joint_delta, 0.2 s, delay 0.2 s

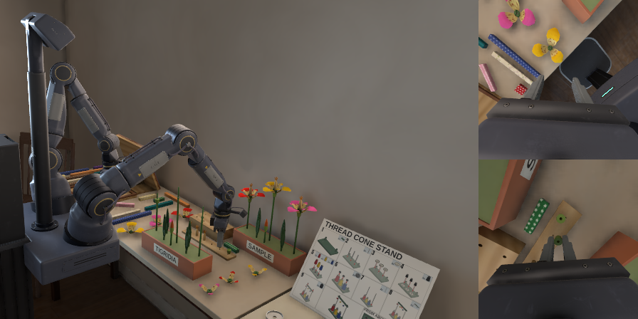R joints -2 61 -20 77 -3 41 45, 565 -267 49, 1 0 -100, -77 -64 -1, 16. L joints -13 20 8 136 -38 31 3, 303 117 182, 6 -8 -99, -78 -62 0, 56. Torso joints 577. Base. Camera -552 -1445 925, 68 67 -30, 72 -69 8

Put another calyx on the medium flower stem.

R480366494556472577441497 B500500500
